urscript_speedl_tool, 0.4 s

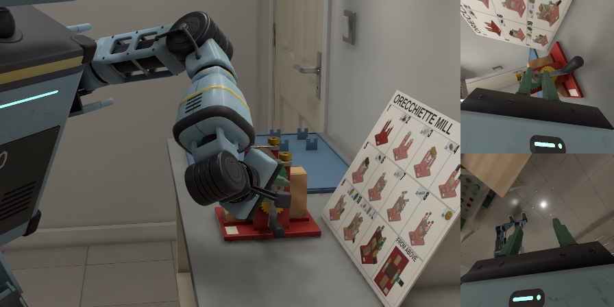R -332 289 727, -1 100 -1, -44 -1 -90, 61. L 83 415 1182, 52 36 77, -49 87 -6, 20. Base. Camera 543, 0 28 96, 100 1 0

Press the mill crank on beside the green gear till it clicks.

speedl(in_tool([0.000, 0.000, 0.000, 0.00, 0.00, 0.00]), a=5) # right
rq_move(114) # right
speedl(in_tool([-0.008, 0.000, 0.006, 0.00, 0.00, 0.00]), a=5) # left
rq_move(255) # left
set_base([0.000, 0.000, 0.000])
